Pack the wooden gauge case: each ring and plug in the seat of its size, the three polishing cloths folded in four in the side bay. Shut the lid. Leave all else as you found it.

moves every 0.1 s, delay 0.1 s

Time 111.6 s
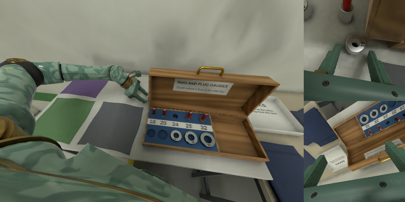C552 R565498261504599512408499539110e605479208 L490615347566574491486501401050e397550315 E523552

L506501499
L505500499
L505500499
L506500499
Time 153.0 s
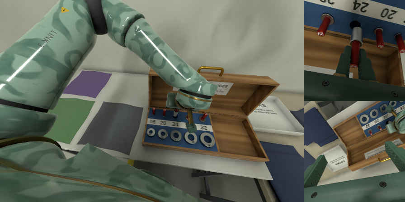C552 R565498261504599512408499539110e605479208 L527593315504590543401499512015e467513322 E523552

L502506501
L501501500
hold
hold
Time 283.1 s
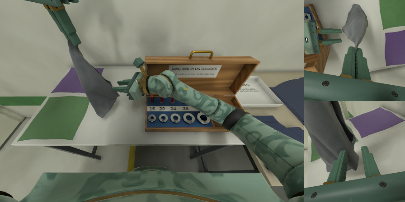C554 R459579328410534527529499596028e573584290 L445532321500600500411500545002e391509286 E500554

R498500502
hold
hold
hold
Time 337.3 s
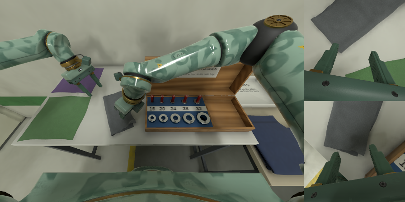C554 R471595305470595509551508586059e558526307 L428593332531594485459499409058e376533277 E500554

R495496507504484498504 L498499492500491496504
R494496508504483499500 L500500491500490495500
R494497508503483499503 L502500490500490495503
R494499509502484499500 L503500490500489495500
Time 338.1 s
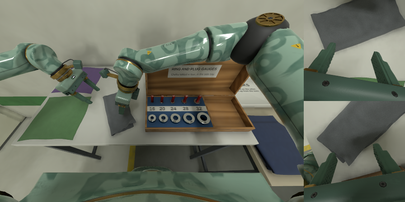C554 R466595313470595501505501600072e553526307 L430595323547588499493503400071e367538263 E500554

R494504511501485501503 L509504487500484494503
R494504511501485501500 L509504486500484494500
R494503510500485501503 L509503487500485494503
R494503510500485501500 L508503488500485494500
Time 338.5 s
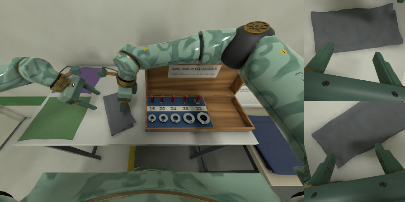C554 R463596318469595494482501598078e549530307 L434596318553584511516503401077e363540254 E500554

R494504510501486501500 L508503488500485494500
R495503508501488501500 L507502489500487495500
R496502507500491501500 L506502491500490496503
R497502505500493501500 L505502493500492496500
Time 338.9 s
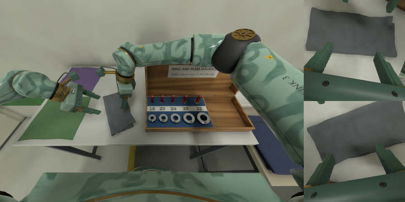C554 R461598322470595488465501594078e545532307 L437598314556580521535501406080e362540247 E500554

R498501504500495500503 L503501495500494497500
R500500502500497500500 L502500497
hold
R500500500
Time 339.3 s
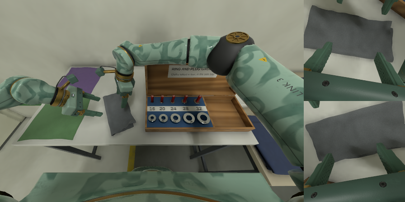C554 R461598323470595486460501592081e544533307 L438598313557579524540500408080e361540245 E500554

hold
hold
hold
hold
R500503500 L502503500
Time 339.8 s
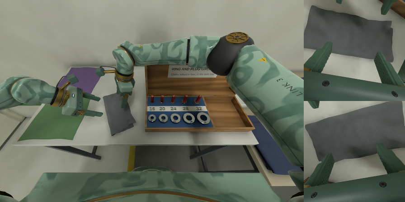C554 R461598323470595486460501592081e544533307 L438598313557579524540500408080e361540245 E500554

R500507500 L504507501501499500500
R501512500501499500500 L506511502
R501516500 L508514503500499500500
R500518500500499500500 L508517504500498501500
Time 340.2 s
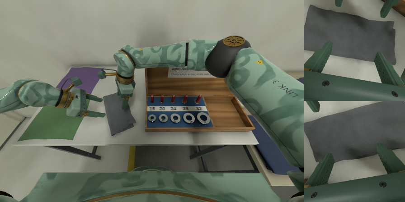C554 R461603323470595487459500591081e544536307 L440603314557579525541500409080e362542248 E500554

R500519500500499500500 L509518503
R500519501501499500500 L507517503
R501519500 L505517502500499500500
R500516500 L503516500
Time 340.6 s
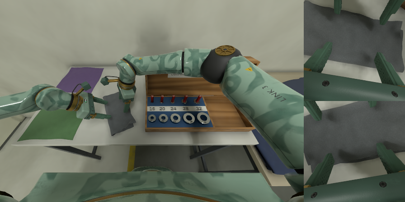C554 R461612323471595487458500591081e542541306 L443611315556579526542500409080e364545253 E500554

R500513500 L501513499
R500510499 L500510500
R500507499 L500507500
R500504500
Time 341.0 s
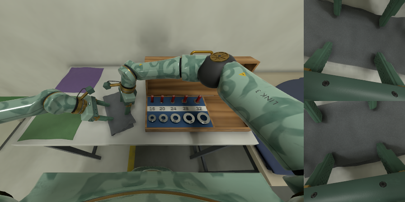C554 R461616323471595487458500591081e542544306 L444616315556579527543500410080e364546254 E500554

hold
hold
R500499499500499500497
R501499499500499500509
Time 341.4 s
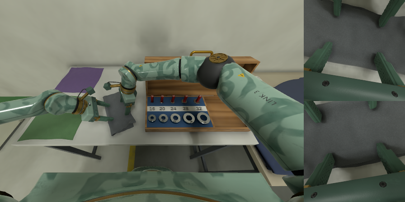C554 R461617323471595487458500591078e541545306 L443616315555579527543501410080e364546254 E500554

hold
hold
R500500500 L501501500
R500502500 L501502500
L500503499
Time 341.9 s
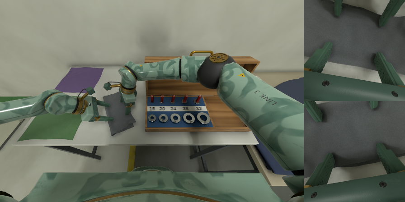C554 R461617323471595487457500590080e541545306 L444616316555579527543501410080e364547255 E500554

R500502500 L500502499
L500502500
R501502500500500500496 L501503500500500500496
hold
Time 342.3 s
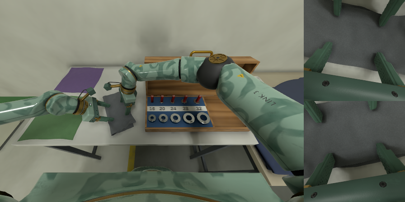C554 R461617324471595487457500590078e541545306 L444617316555579527543501410079e364547255 E500554

R500502500500500500497 L500502500500500500496
hold
R500502500500500500496 L500502500499500500496
hold
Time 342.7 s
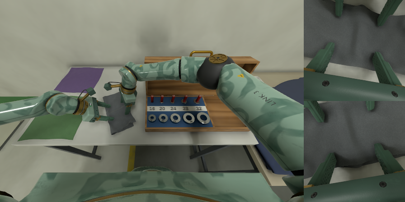C554 R461617324471595487457499590070e541545306 L444617316556578527543501410069e364547255 E500554

R500502500500500500497 L500503500500500501497
hold
R500502500500500500496 L500502499499500500496
hold
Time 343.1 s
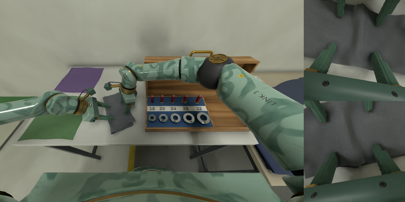C554 R461617324470595487457499590063e541545306 L444617316556579527543501409063e364547255 E500554

R500502500500500500496 L500502500500500500496
hold
R501503499500501500496 L500502500500500501496
hold
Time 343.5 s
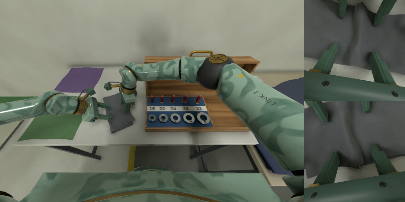C554 R461617324470595487457499590056e542545306 L444617316556578527543501409056e364547255 E500554

R500502500500500499497 L500503500499500500497
R500502500
R500502500500500500496 L500502500500500500496
hold
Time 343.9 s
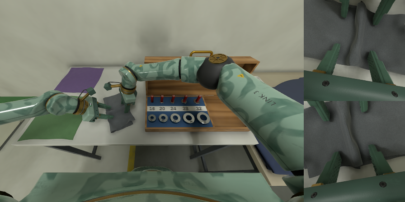C554 R461617324471595487458500591049e541545306 L444617316556578527542501409050e364547255 E500554

R500503500500500500497 L500502500499500501497
hold
R500502500500500500496 L500502500500500500496
hold
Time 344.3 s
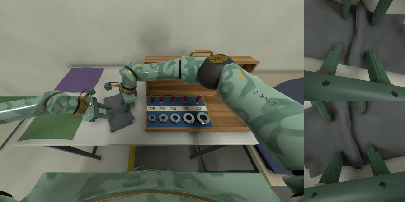C554 R461617324470595487458499591043e541545306 L444617316555579527542501409043e364547255 E500554

R500502500500500500497 L500503499500500500497
hold
R500502499500500500496 L500502500499500500496
hold
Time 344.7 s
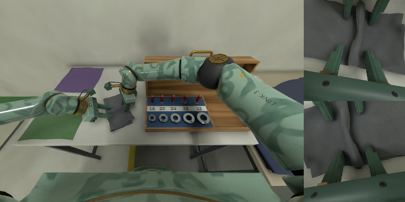C554 R461617324470595487458499591036e542545306 L444617316556578527542501409037e364547255 E500554

R500503500500500499497 L500502500500500501496
hold
R500502500500500500496 L500503500500500500496
L500503500499500500500
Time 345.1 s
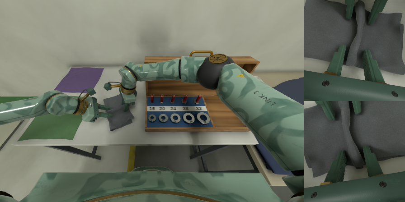C554 R461617324471595487458500591030e541545306 L444617316556579527542501409029e364547255 E500554

R500502500500500500496 L499502500499500501497
hold
R501503500500500500496 L500502500500500500496
hold
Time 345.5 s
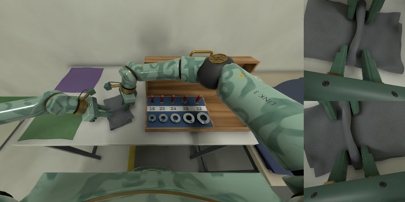C554 R461617324470595487458499591023e542545306 L444617316556579527542501409023e364547255 E500554

R500502500500500500497 L500503500500500500496
hold
R500502500500500499496 L500502500499499501496
hold
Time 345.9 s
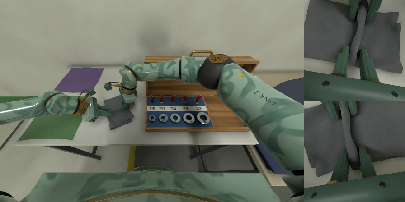C554 R461617324470595487458499591016e541545306 L444617316556578527542501409017e364547255 E500554

R500503500500500500496 L500502500500500500496
hold
R501502500500500500496 L500503500500500500496
hold
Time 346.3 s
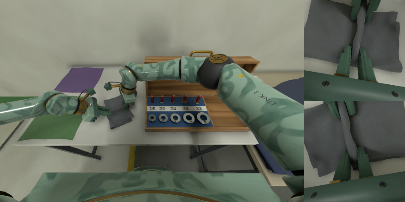C554 R461617324470595487458499591013e542545306 L444617316556578527543501410011e364547255 E500554

R500502500 L500502500499500500497
hold
R500503500500500500497
R500502500500500500505
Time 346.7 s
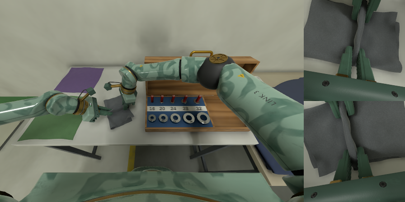C554 R461617324470595487458499591012e542545306 L444617316556578527543501410010e364547255 E500554

L500503500500500501497
L500502500500500501505
hold
R500503500
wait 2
R500499500 L500499500
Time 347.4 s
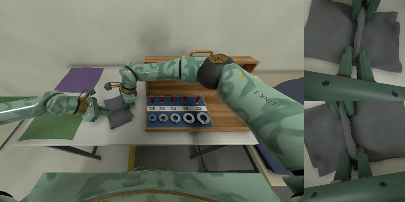C554 R461617324470595487458500591012e542545306 L444617316555579527543501410010e364547255 E500554

R500496500 L500496500
R500491500 L500490500
R501486499 L500486499
R501483499 L500484499
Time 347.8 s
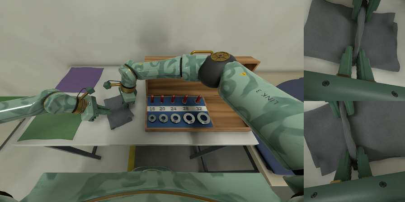C554 R461614323470595487458499591012e542543306 L444613315555579527543501410010e364546254 E500554

R500483500 L500483500
R499483500 L500483500
R499483498 L500483499
R499483498 L499483498
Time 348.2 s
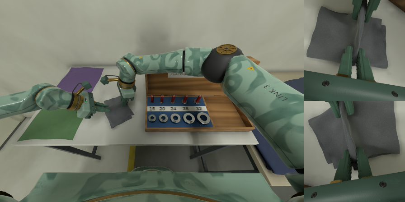C554 R461606323470595487458499591012e543538306 L443606315555579527543501410010e363544252 E500554

R499484498 L499484498
R499484498 L499484498
R498483497 L498483498
R498483497 L498483498
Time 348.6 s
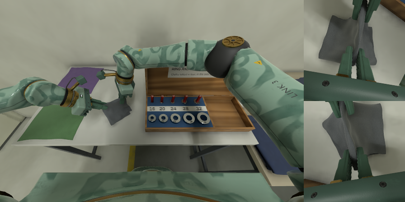C554 R460599322470595487458499591012e543534306 L443599314555579527543501410010e362542250 E500554

R498483497 L498483498
R498483498 L498483498
R498483498 L499483498
R499484497 L499484498
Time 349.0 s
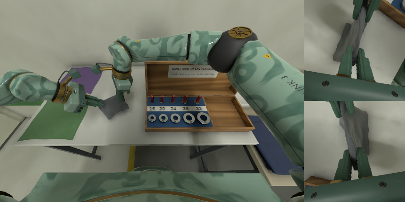C554 R459592321470595487458500591012e543530306 L442592314555579527543501410010e362540248 E500554

R499484498 L499484498
R498484498 L498484497
R498484498 L498484498
R499486498 L499486498
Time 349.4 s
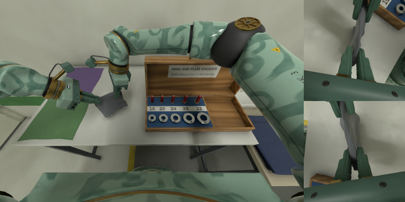C554 R458586321470595487458499591012e543526306 L441585313555579527543501410010e361538246 E500554

R499489498 L499489499
R499492498 L500492499
R499494499 L500494499
hold
